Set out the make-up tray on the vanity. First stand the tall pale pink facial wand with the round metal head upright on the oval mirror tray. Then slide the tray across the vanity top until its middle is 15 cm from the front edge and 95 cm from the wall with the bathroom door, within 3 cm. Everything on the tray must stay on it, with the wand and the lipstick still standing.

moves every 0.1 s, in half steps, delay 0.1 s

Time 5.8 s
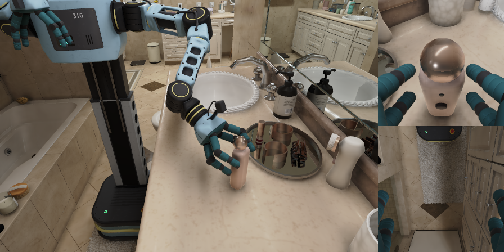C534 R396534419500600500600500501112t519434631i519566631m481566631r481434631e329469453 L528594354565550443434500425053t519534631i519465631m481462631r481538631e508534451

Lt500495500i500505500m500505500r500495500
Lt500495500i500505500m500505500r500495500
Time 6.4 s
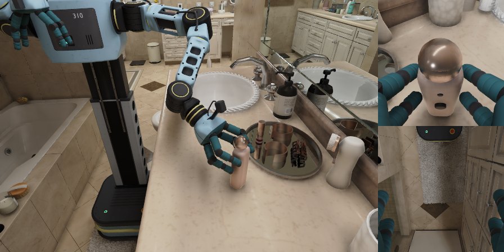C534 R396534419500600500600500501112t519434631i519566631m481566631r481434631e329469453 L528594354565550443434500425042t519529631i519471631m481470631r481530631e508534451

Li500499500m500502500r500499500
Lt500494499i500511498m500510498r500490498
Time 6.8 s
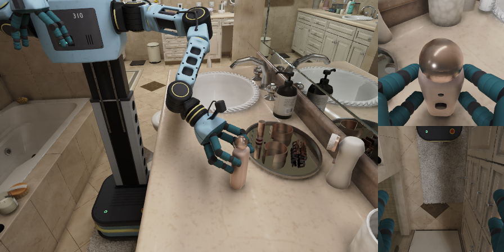C534 R396534419500600500600500501112t519434631i519566631m481566631r481434631e329469453 L528594354565550443434500425040t519529631i519472631m481472631r481528632e508534451

L505482498
L515464501500498500500
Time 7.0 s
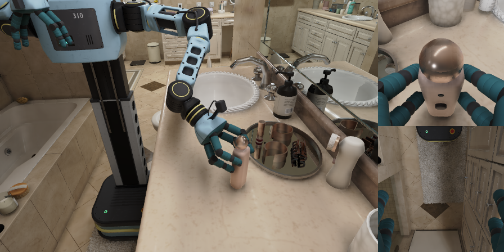C534 R396534419500600500600500501112t519434631i519566631m481566631r481434631e329469453 L528593354565550443434500425038t519527630i519473631m481473631r481527631e508534451

L530448506500496500500t500485496r500475491
L551446512500490500500
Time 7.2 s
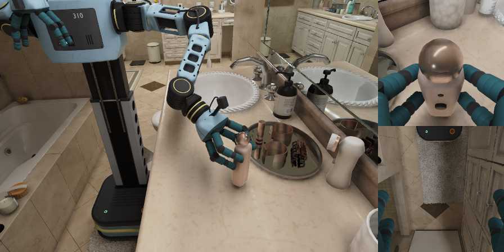C534 R396534419500600500600500501112t519434631i519566631m481566631r481434631e329469453 L530589354565550443434500425038t519527630i519473631m481473631r481527631e509533453

L573452516500482500500
L594472521500474500500
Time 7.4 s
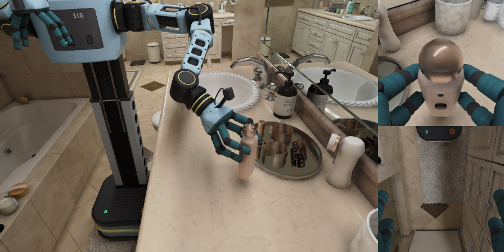C534 R396534419500600500600500501112t519434631i519566631m481566631r481434631e329469453 L534585355567550445436500423038t519527630i519473631m481473631r481527631e510532454

L613486523501468498500
L622498527501464498500
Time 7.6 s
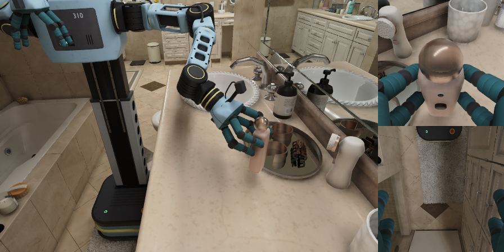C534 R396534419500600500600500501112t519434631i519566631m481566631r481434631e329469453 L542583357570550450442500419038t519527630i519473631m481473631r481527631e511531455

L624502527501464498500
L614504526501466498500
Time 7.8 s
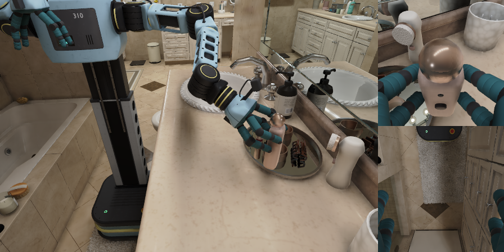C534 R396534419500600500600500501112t519434631i519566631m481566631r481434631e329469453 L552583360575550457450500413038t519527630i519473631m481473631r481527631e511532455

L598504522500470500500
L572502517500478500500
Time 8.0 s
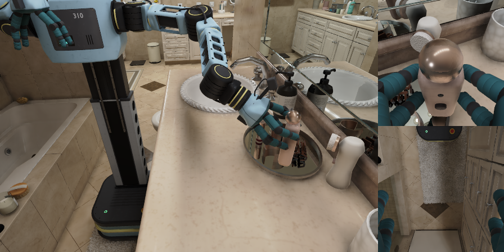C534 R396534419500600500600500501112t519434631i519566631m481566631r481434631e329469453 L562583362579550464458500409038t519527630i519473631m481473631r481527631e510532453

L549502511500484500500
L526502505
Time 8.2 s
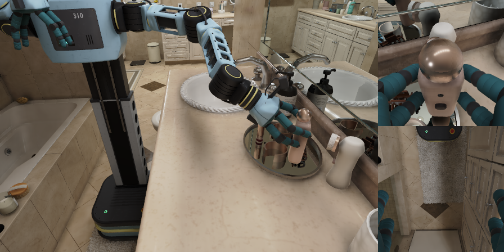C534 R396534419500600500600500501112t519434631i519566631m481566631r481434631e329469453 L569583365581551470465500406038t519527630i519473631m481473631r481527631e508533451

hold
hold
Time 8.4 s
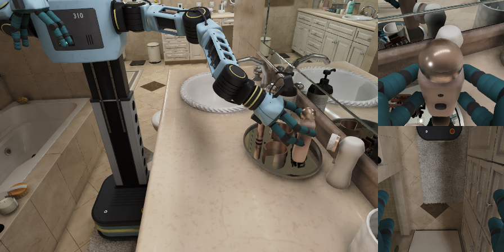C534 R396534419500600500600500501112t519434631i519566631m481566631r481434631e329469453 L570583365581550471466500406038t519527630i519473631m481473631r481527631e508534450

hold
hold
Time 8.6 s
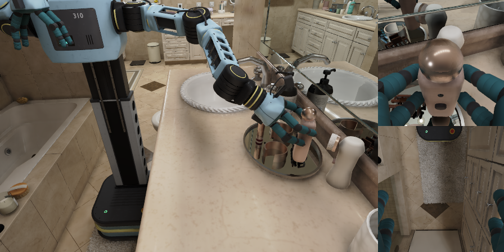C534 R396534419500600500600500501112t519434631i519566631m481566631r481434631e329469453 L570583365581550471467500406038t519527630i519473631m481473631r481527631e508534450

L499508497
L497516501
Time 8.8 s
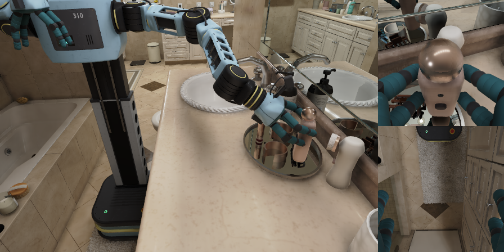C534 R396534419500600500600500501112t519434631i519566631m481566631r481434631e329469453 L570583365582550471467500406038t519527630i519473631m481473631r481527631e508534450

L496528505
L495538507
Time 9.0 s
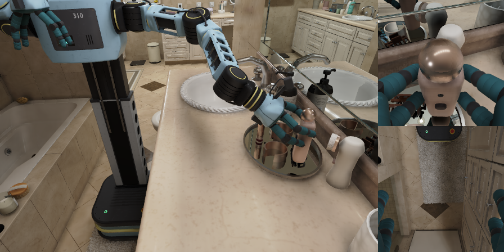C534 R396534419500600500600500501112t519434631i519566631m481566631r481434631e329469453 L570584365582550471467500406038t519527630i519473631m481473631r481527631e508534450

L495538507
L497534503
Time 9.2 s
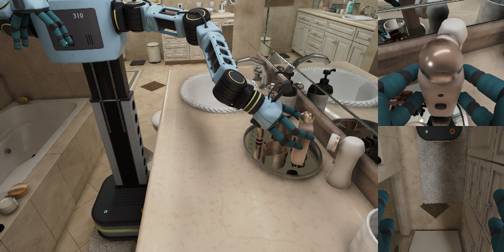C534 R396534419500600500600500501112t519434631i519566631m481566631r481434631e329469453 L570588366582550471467500406038t519527630i519473631m481473631r481527631e508535451

L497528501
L498522499
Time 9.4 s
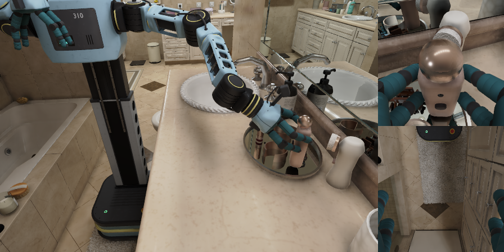C534 R396534419500600500600500501112t519434631i519566631m481566631r481434631e329469453 L570590367582550471467500406038t519527630i519473631m481473631r481527631e508536451

L499514497
hold
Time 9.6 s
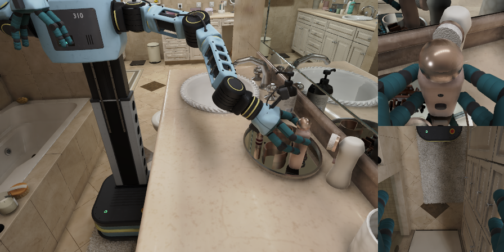C534 R396534419500600500600500501112t519434631i519566631m481566631r481434631e329469453 L570592367582550471467500406038t519527630i519473631m481473631r481527631e507537450

hold
hold
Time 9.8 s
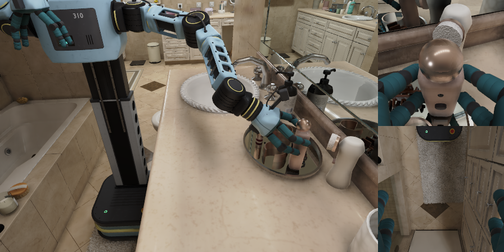C534 R396534419500600500600500501112t519434631i519566631m481566631r481434631e329469453 L570592367582550471467500406038t519527630i519473631m481473631r481527631e507537450

Lt500489497i500519494m500519494r500481494
Lt500496500i500507499m500507499r500493499
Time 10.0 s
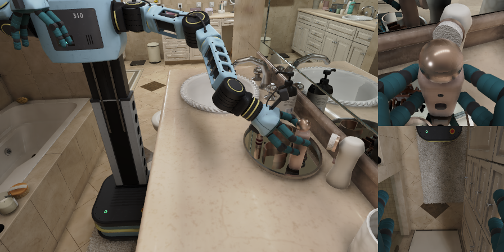C534 R396534419500600500600500501112t519434631i519566631m481566631r481434631e329469453 L570592367582550471467500406038t519527630i519473631m481473631r481527631e507537450

Lt500501500i500499500m500499500r500501500
Lt500503500i500497500m500497500r500503500
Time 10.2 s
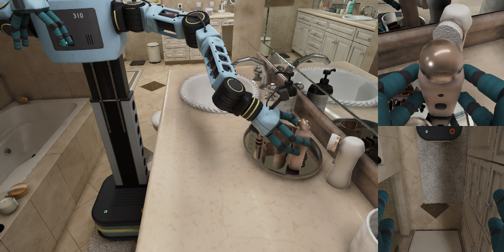C534 R396534419500600500600500501112t519434631i519566631m481566631r481434631e329469453 L570592367582550471467500406040t519528631i519472631m481472631r481528631e507537450

Lt500505500i500495500m500495500r500505500
Lt500509500i500490500m500490500r500509500
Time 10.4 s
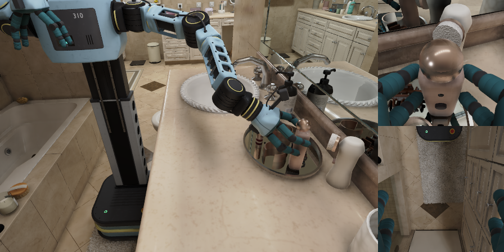C534 R396534419500600500600500501112t519434631i519566631m481566631r481434631e329469453 L570592367582550471467500406043t519530631i519471631m481470631r481530631e507537450

Lt500507500i500492500m500492500
Lt500504500i500495500m500495500r500505500
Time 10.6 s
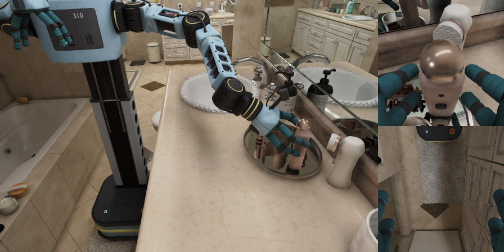C534 R396534419500600500600500501112t519434631i519566631m481566631r481434631e329469453 L570592367582550471467500406054t519535631i519466631m481465631r481534631e507537450

hold
hold
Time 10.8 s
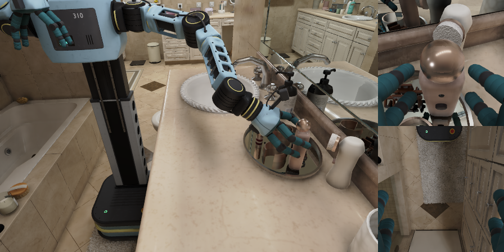C534 R396534419500600500600500501112t519434631i519566631m481566631r481434631e329469453 L570592367582550471467500406058t519537631i519463631m481463631r481537631e507537450

L497502497
L489500500e511488510
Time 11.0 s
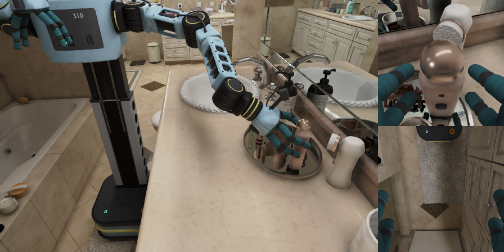C534 R396534419500600500600500501112t519434631i519566631m481566631r481434631e329469453 L570592367582550471467500406058t519537631i519463631m481463631r481537631e507537450

L477494505
L455486514
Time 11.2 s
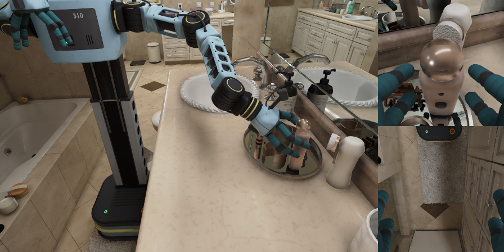C534 R396534419500600500600500501112t519434631i519566631m481566631r481434631e329470453 L568592368582550471467500406058t519537631i519463631m481463631r481537631e508536451

L434478519
L424476522506508502500
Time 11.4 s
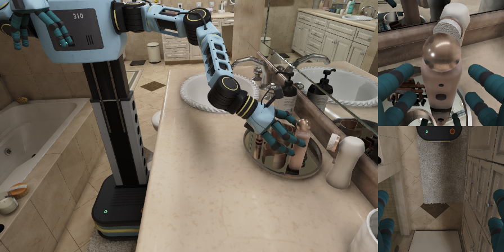C534 R396534419500600500600500501112t519434631i519566631m481566631r481434631e329470453 L564590369582550471466500406058t519537631i519463631m481463631r481537631e510534453

L427480520511516504500
L441492511517524506500
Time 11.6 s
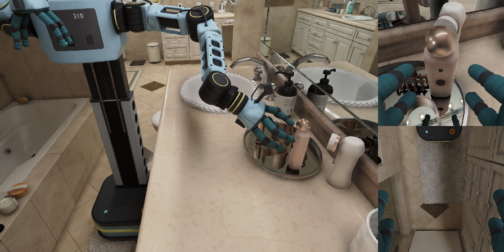C534 R396534419500600500600500501112t519434631i519566631m481566631r481434631e329470453 L558588371580551469463502407058t519537631i519463631m481463631r481537631e512533457

L458500504520530509500
L471508498524534511500
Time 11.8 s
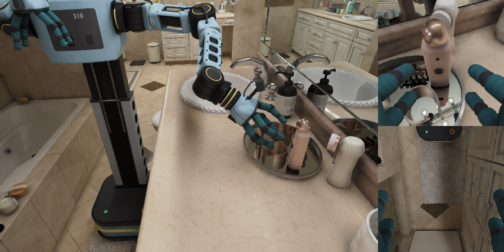C534 R396534419500600500600500501112t519434631i519566631m481566631r481434631e329470453 L554588372578553467458505409058t519537631i519463631m481463631r481537631e513532459

L474510495526536511500
L476510496526536511500
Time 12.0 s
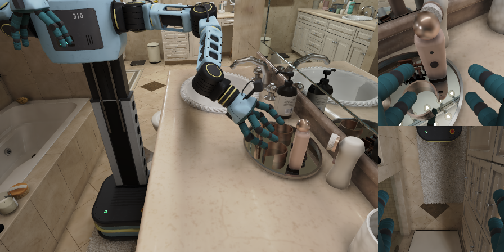C534 R396534419500600500600500501112t519434631i519566631m481566631r481434631e329470453 L552588372573558464450509414059t519537631i519463631m481463631r481537631e514532461

L476510496526536511500
L478510496524536511500
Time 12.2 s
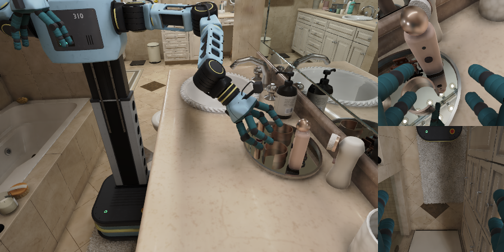C534 R396534419500600500600500501112t519434631i519566631m481566631r481434631e329470453 L550589371567563461441513420059t519537631i519463631m481463631r481537631e515531463

L479510494524536511500
L479512494524536511500
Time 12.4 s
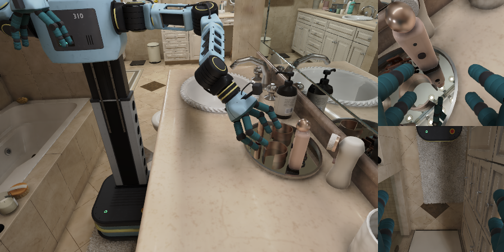C534 R396534419500600500600500501112t519434631i519566631m481566631r481434631e329470453 L548590371560569459431517430059t519537631i519463631m481463631r481537631e515531465

L477512494525536513500
L477512494525536513500
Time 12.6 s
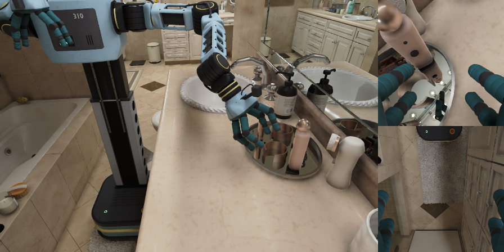C534 R396534419500600500600500501112t519434631i519566631m481566631r481434631e329470453 L546591371553573458424520438059t519537631i519463631m481463631r481537631e516530466

L479510494523536513500
L479510494522534510500
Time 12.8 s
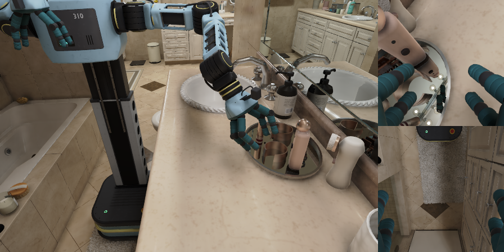C534 R396534419500600500600500501112t519434631i519566631m481566631r481434631e329470453 L545592371548577458419520445059t519537631i519463631m481463631r481537631e516530466

L480508495520532509500
L485508495516524508500
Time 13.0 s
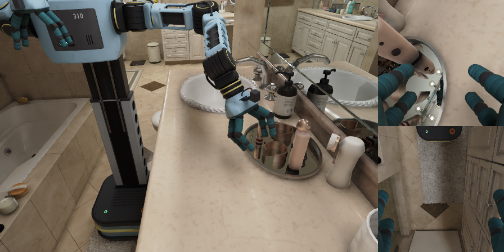C534 R396534419500600500600500501112t519434631i519566631m481566631r481434631e329470453 L543592371542581458414521454059t519537631i519463631m481463631r481538631e516530466

L489506496513518507500
hold
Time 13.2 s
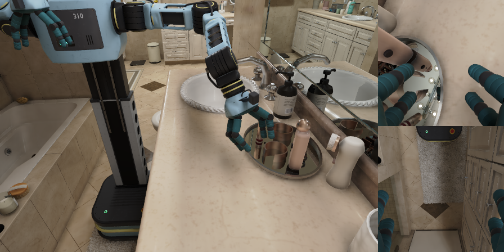C534 R396534419500600500600500501112t519434631i519566631m481566631r481434631e329470453 L542593370536584460410521462059t519537631i519463631m481463631r481538631e515530465

hold
L497502497
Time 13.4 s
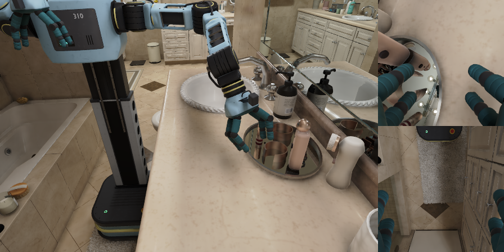C534 R396534419500600500600500501112t519434631i519566631m481566631r481434631e329470453 L541593370535585460409521464059t519537631i519463631m481463631r481538631e515530465

hold
hold
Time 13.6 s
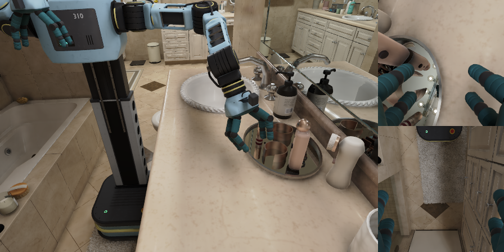C534 R396534419500600500600500501112t519434631i519566631m481566631r481434631e329470453 L541593370535585460409521465059t519537631i519463631m481463631r481538631e515530465

L501512498t500488500i500512500m500512500r500488500
L504520499
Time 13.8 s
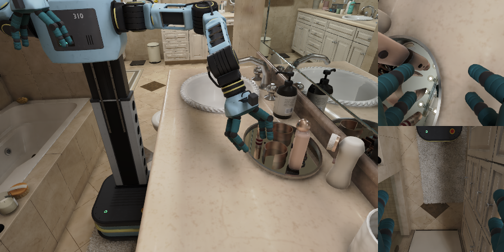C534 R396534419500600500600500501112t519434631i519566631m481566631r481434631e329470453 L541593370535585460409521465054t519535631i519465631m481464632r481536631e515530465

L508532501t500488500i500512500m500512500r500488500
L509540503501502498500t500489500i500512499m500512499r500488499
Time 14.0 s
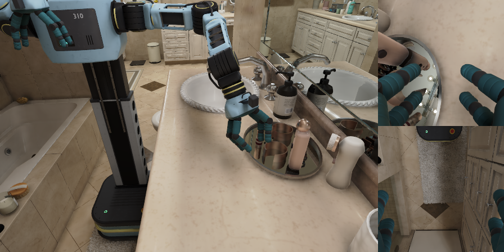C534 R396534419500600500600500501112t519434631i519566631m481566631r481434631e329470453 L542595371535585460409521465037t519526631i519473631m481473632r481527631e515530464

L509544503t500496499i500507498m500508498r500493498
L509546503t500497500i500504500m500505500r500495500
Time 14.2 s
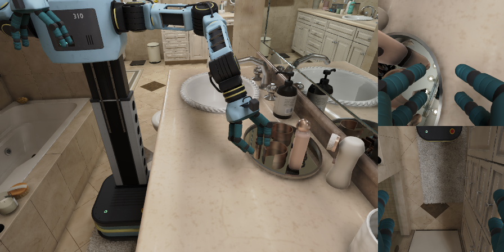C534 R396534419500600500600500501112t519434631i519566631m481566631r481434631e329470453 L542598371535585460409521465028t519521631i519478631m481478631r481523631e515531464

L508544503t500496499i500506499m500506499r500494499
L506540500t500490498i500514496m500514496r500486496e501500503
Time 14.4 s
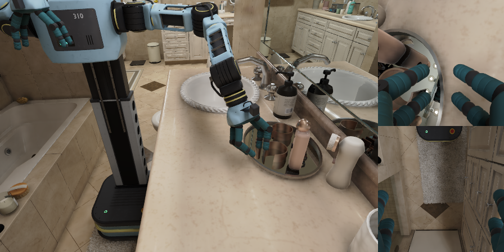C534 R396534419500600500600500501112t519434631i519566631m481566631r481434631e329470453 L543601371535585460409521465025t519521631i519480630m481480631r481520631e515532464

L504536499t500499500i500502500m500503500r500497500
L503532499t500494498i500509497m500510497r500490497
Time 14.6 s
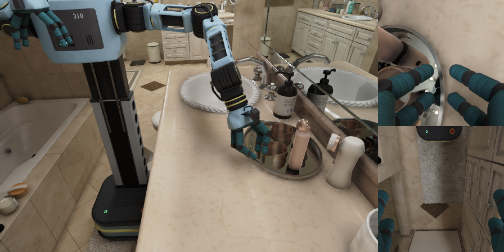C534 R396534419500600500600500501112t519434631i519566631m481566631r481434631e329470453 L544605372535585460409521465011t519515629i519488629m481488629r481512629e514532463

L503528499t500504501i500494502m500494502r500506502
L503526499t500503501i500495502
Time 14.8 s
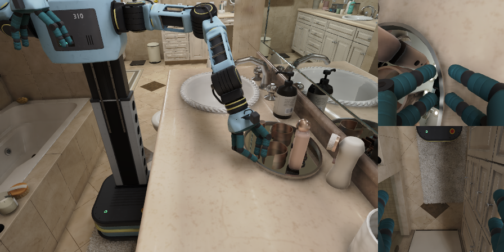C534 R396534419500600500600500501112t519434631i519566631m481566631r481434631e329470453 L544607372535585460409521465010t519514629i519488629m481489629r481511629e514532462

L501518498t500504502
Lm500496501
